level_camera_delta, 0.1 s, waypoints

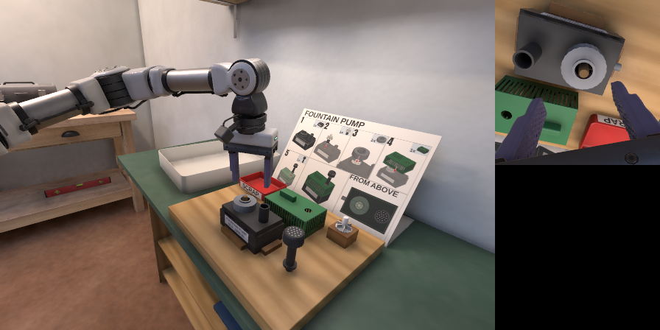R 18 247 497, 6 100 5, -92 4 39, 68. Base. Camera 1259, 2 39 92, 100 -4 0

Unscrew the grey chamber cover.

R487507493497523506500 B500500500
